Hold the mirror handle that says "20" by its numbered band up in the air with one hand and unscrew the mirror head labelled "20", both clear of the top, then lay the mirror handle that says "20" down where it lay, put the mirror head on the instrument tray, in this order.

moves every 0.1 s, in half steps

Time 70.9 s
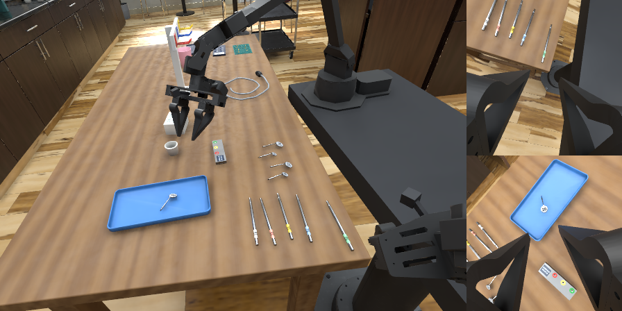C540 R465597380470579447418506556040 L551596305492582556598497518041

hold
hold
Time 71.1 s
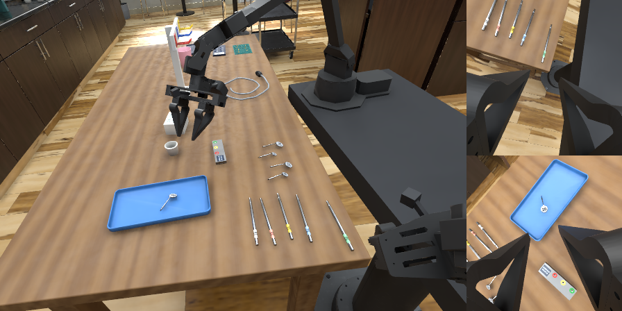C540 R465597380470579447418506556040 L551596305492582556598497518041

hold
hold
hold
hold
hold
hold
hold
hold
hold
hold
hold
hold
hold
hold
hold
hold
hold
hold
hold
hold
hold
hold
hold
hold
hold
hold
hold
hold
hold
hold
hold
hold
hold
hold
R498460500
hold
hold
hold
hold
hold
hold
hold
hold
hold
R498460500
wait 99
done
